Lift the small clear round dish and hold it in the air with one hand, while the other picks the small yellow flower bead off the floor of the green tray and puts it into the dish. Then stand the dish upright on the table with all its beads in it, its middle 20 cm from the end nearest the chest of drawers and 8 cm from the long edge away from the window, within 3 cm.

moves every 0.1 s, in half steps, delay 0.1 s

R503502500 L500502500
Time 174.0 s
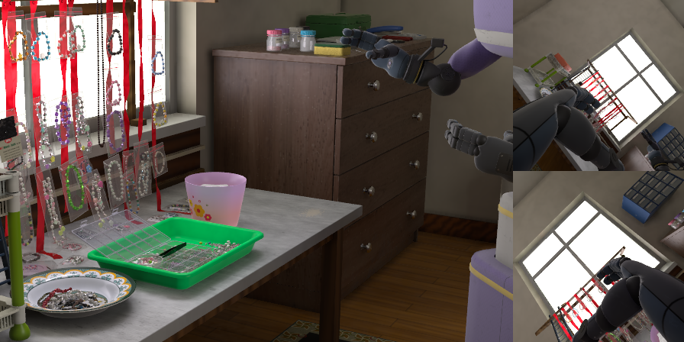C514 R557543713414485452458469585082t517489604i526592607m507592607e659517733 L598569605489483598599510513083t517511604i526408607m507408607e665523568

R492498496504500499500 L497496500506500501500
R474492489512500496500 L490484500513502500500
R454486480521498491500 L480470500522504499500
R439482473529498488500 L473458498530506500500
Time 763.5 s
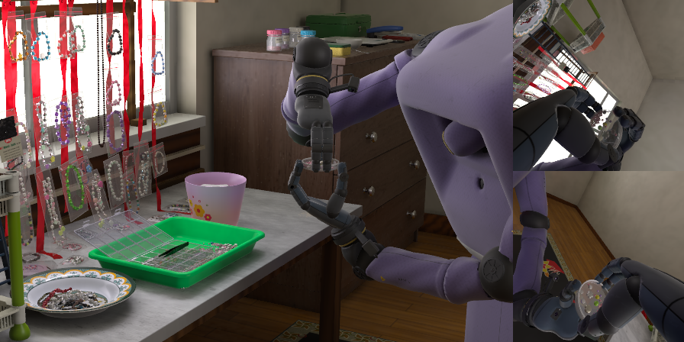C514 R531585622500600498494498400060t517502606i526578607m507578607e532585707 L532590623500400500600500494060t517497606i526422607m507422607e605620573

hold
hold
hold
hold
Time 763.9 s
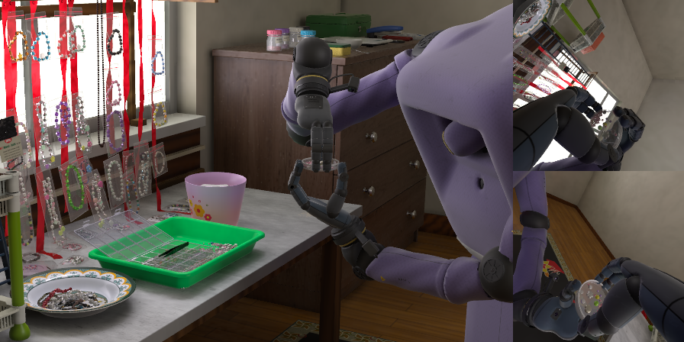C514 R531585622500600498494498400060t517502606i526578607m507578607e532585707 L532590623500400500600500494060t517497606i526422607m507422607e605620573

hold
hold
hold
hold
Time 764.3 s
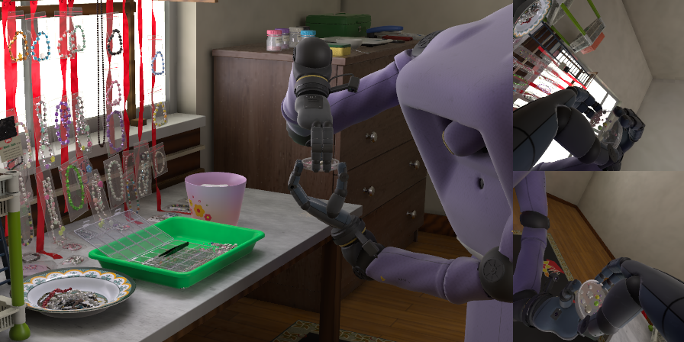C514 R531585622500600498494498400060t517502606i526578607m507578607e532585707 L532590623500400500600500494060t517497606i526422607m507422607e605620573

hold
hold
hold
hold
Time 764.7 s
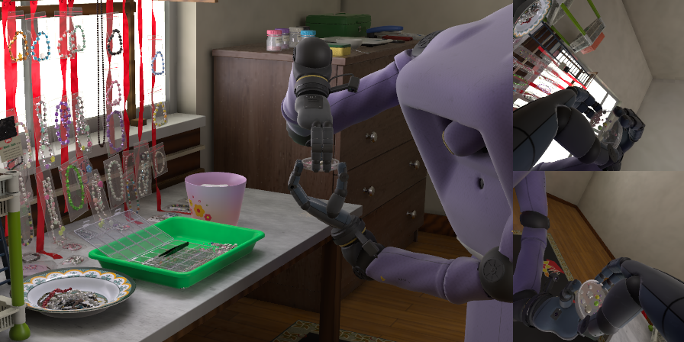C514 R531585622500600498494498400060t517502606i526578607m507578607e532585707 L532590623500400500600500494060t517497606i526422607m507422607e605620573

hold
hold
hold
hold
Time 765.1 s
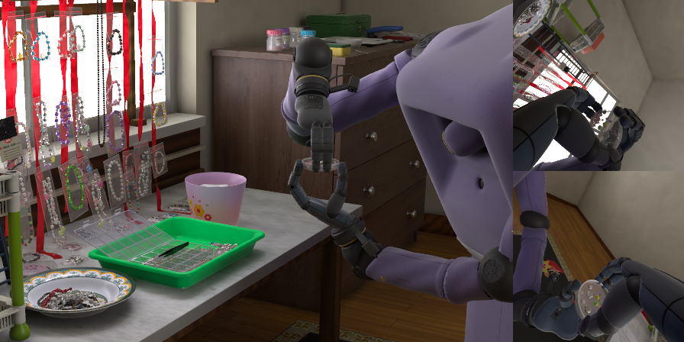C514 R531585622500600498494498400060t517502606i526578607m507578607e532585707 L532590623500400500600500494060t517497606i526422607m507422607e605620573

hold
hold
hold
hold
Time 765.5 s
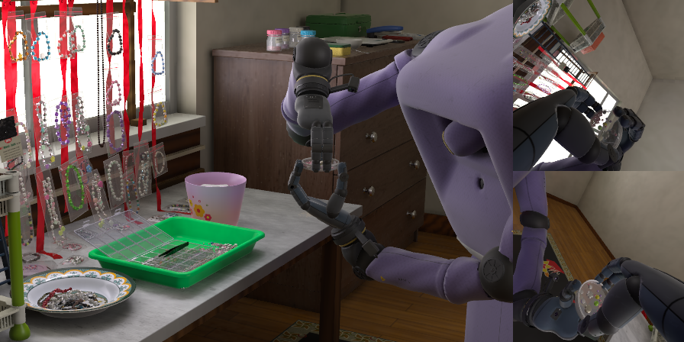C514 R531585622500600498494498400060t517502606i526578607m507578607e532585707 L532590623500400500600500494060t517497606i526422607m507422607e605620573

hold
hold
hold
hold
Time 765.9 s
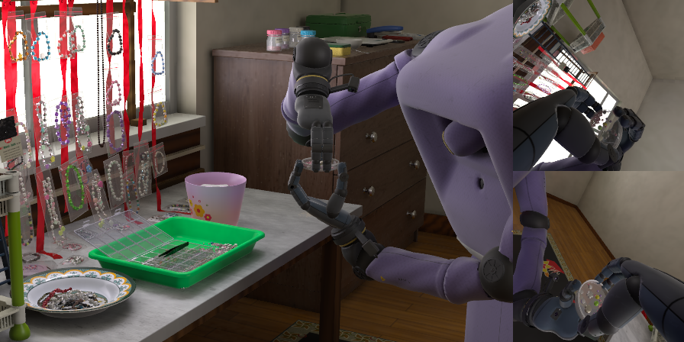C514 R531585622500600498494498400060t517502606i526578607m507578607e532585707 L532590623500400500600500494060t517497606i526422607m507422607e605620573

hold
hold
hold
hold
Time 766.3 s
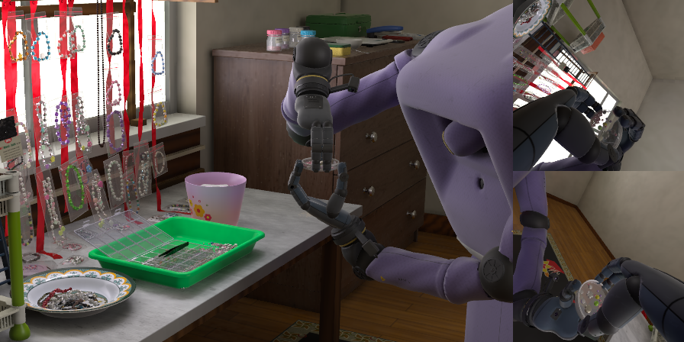C514 R531585622500600498494498400060t517502606i526578607m507578607e532585707 L532590623500400500600500494060t517497606i526422607m507422607e605620573

hold
hold
hold
hold
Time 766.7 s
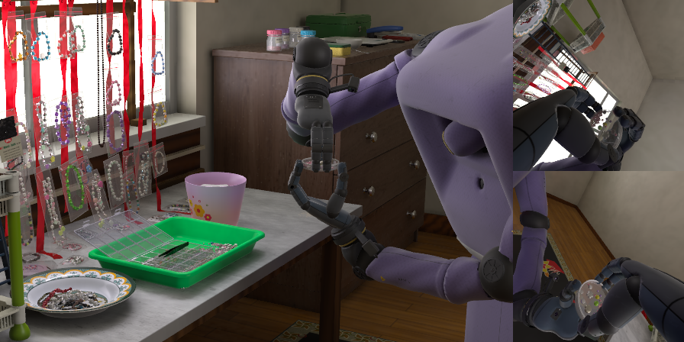C514 R531585622500600498494498400060t517502606i526578607m507578607e532585707 L532590623500400500600500494060t517497606i526422607m507422607e605620573

hold
hold
hold
hold
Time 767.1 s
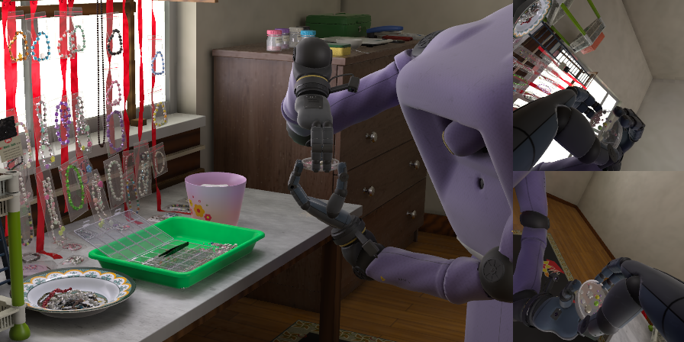C514 R531585622500600498494498400060t517502606i526578607m507578607e532585707 L532590623500400500600500494060t517497606i526422607m507422607e605620573

hold
hold
hold
hold
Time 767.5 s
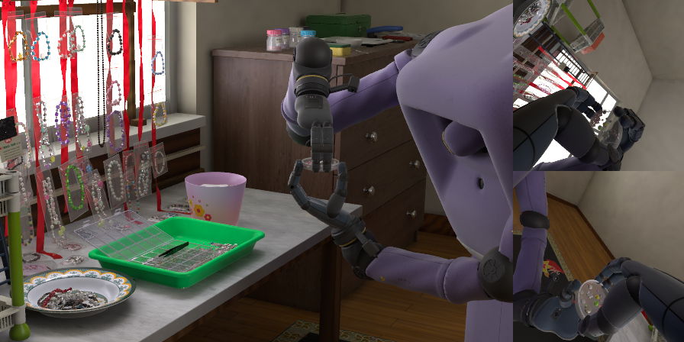C514 R531585622500600498494498400060t517502606i526578607m507578607e532585707 L532590623500400500600500494060t517497606i526422607m507422607e605620573

hold
hold
hold
hold
